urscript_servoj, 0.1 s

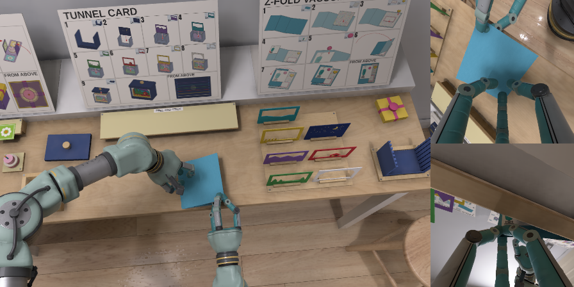R joints 33 15 -71 83 -52 -48 34, 609 33 39, 93 36 2, -36 92 14, 0, tips 0 -5 146, 6 3 146, -7 4 146. L joints 88 29 -113 68 128 -55 37, 639 153 54, 16 -37 -91, -98 6 -20, 18, tips 0 17 146, 15 -8 146, -15 -8 146. Torso joints 374. Base. Camera 341 -24 1081, 38 10 -92, 26 -96 0
servoj([0.5703, 0.2644, -1.2471, 1.4428, -0.9161, -0.8455, 0.5972]) # right
rq_move(255) # right
set_thumb([0.000, -0.005, 0.146]) # right
set_index([0.006, 0.003, 0.146]) # right
set_middle([-0.007, 0.004, 0.146]) # right
servoj([1.5435, 0.5109, -1.9806, 1.1814, 2.2396, -0.9525, 0.6437]) # left
rq_move(222) # left
set_thumb([0.000, 0.017, 0.146]) # left
set_index([0.015, -0.008, 0.146]) # left
set_middle([-0.015, -0.008, 0.146]) # left
set_torso([0.374])
set_base([0.000, 0.000, 0.0000])

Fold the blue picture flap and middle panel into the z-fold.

servoj([0.5708, 0.2644, -1.2472, 1.4430, -0.9144, -0.8454, 0.5954]) # right
rq_move(236) # right
set_thumb([0.000, 0.010, 0.137]) # right
set_index([-0.013, -0.007, 0.132]) # right
set_middle([0.013, -0.008, 0.132]) # right
servoj([1.5258, 0.5094, -1.9781, 1.1718, 2.2321, -0.9418, 0.6324]) # left
set_index([0.016, -0.008, 0.147]) # left
set_base([0.000, 0.000, -0.0004])
